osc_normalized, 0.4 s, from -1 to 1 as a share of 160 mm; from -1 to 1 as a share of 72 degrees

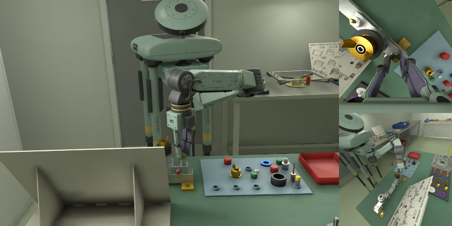R 659 -175 971, 0 0 -100, -42 91 0, 23. Base. Camera 1548 -450 1425, -92 24 -32, 27 96 -5

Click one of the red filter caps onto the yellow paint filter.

[-0.046, 0.158, 0.244, -0.001, -0.002, 0.056, 0.61, 0.000, 0.000, 0.000]
